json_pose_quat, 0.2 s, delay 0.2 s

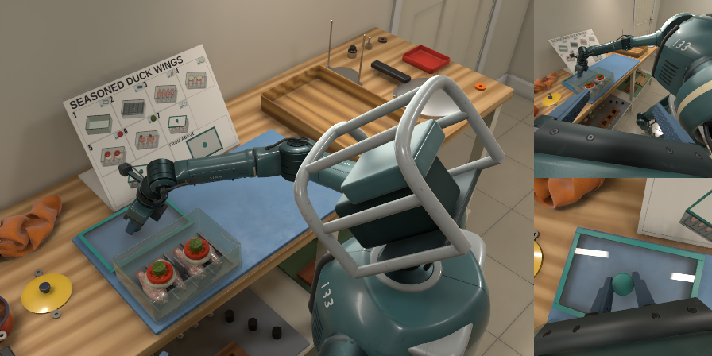R 679 -193 899, 47 3 -88, 5 -100 0, 33. L 236 238 1191, 19 -90 -39, -97 -10 -24, 110. Base. Camera -9 576 1921, 30 -68 -66, -91 -41 0
{"right": {"position": [0.679, -0.193, 0.899], "rotation": [0.008, -0.970, -0.025, -0.241], "gripper": 0.033}, "left": {"position": [0.236, 0.238, 1.191], "rotation": [0.291, 0.571, -0.606, 0.471], "gripper": 0.110}, "base": [0.000, 0.000, 0.000]}

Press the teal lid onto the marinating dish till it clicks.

{"right": {"position": [0.673, -0.190, 0.989], "rotation": [0.008, -0.970, -0.025, -0.242], "gripper": 0.025}}
